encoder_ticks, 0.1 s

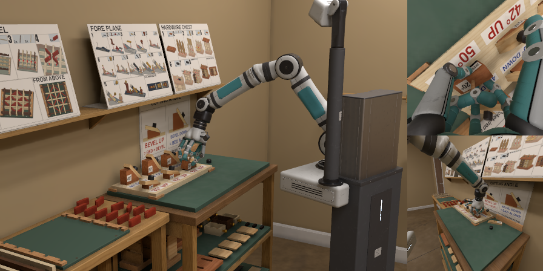R joints -28 27 95 27 49 -9, 553 364 889, 0 39 -92, 94 32 14, 33, tips 0 -23 147, 109 -35 131, 15 21 147, -14 21 147, 20 6 93. Torso joints 541. Base. Camera -1106 1687 1473, 74 -63 -22, -65 -76 0
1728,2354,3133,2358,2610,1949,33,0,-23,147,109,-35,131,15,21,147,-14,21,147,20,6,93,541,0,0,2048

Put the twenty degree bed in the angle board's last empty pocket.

1729,2352,3140,2360,2606,1946,18,0,-13,143,111,-36,129,15,13,144,-13,13,145,20,6,93,541,0,0,2048
